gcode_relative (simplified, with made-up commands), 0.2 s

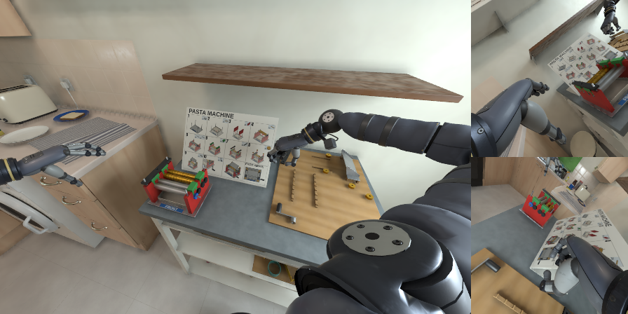R 408 -440 142, 5 10 -99, 70 71 11, 17, tips 17 24 106, 17 69 107, 6 44 74, -10 40 66, -22 39 59. L 702 141 194, 19 -54 -82, -27 78 -57, 96, tips 15 12 123, 21 -106 124, 4 -106 125, -13 -107 122, -28 -104 102. Base. Head -33 39. Camera 121 -47 546, 65 -43 -63, -55 -84 0

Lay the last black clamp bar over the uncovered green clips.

T1 G91 G1 X3.6 Y-50.7 Z-17.0 A-1.9 B0.6 C-3.1 S16.9
